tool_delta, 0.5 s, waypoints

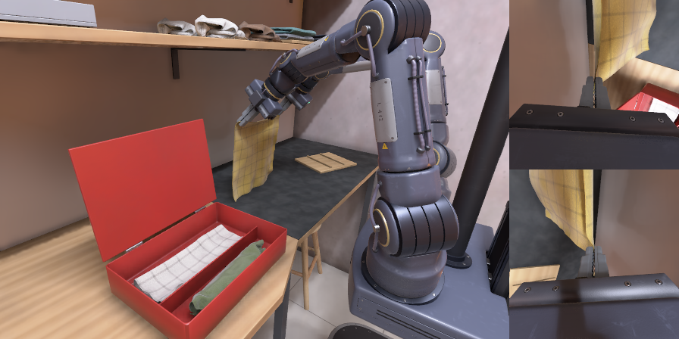R 98 195 1060, -48 74 48, -68 -65 32, 2. L -32 195 867, -64 73 25, 54 65 -54, 2. Base. Camera 471, 1 38 93, 100 -2 0

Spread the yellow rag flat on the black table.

R507457509504500501498 L507542508496500500498 B500501500
